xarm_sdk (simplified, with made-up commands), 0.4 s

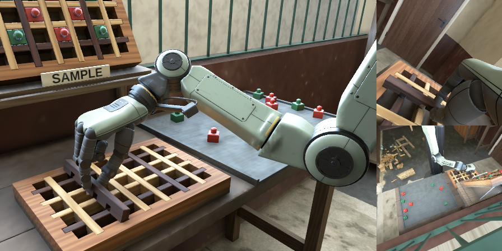R 221 519 66, -17 28 -95, -46 82 33, 1, tips 19 42 149, 21 70 151, 8 53 78, -14 50 69. Base. Camera -332 433 393, 92 -14 -37, -15 -99 3
arm.set_servo_cartesian([221.4, 519.0, 65.9, 160.9, -0.4, -150.6])
arm.set_gripper_position(7)
arm.move_thumb(19.0, 41.7, 148.6)
arm.move_index(21.3, 70.1, 150.7)
arm.move_middle(8.4, 53.4, 78.1)
arm.move_ring(-13.8, 50.5, 69.2)
base.move(0.0, 0.0, 0.0)

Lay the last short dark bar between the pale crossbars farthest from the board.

arm.set_servo_cartesian([222.8, 518.1, 59.6, 169.3, -1.0, -150.8])
arm.set_gripper_position(4)
arm.move_thumb(19.6, 49.2, 146.8)
arm.move_index(22.3, 62.5, 148.5)
arm.move_middle(8.4, 53.4, 78.0)
arm.move_ring(-13.7, 49.7, 69.5)
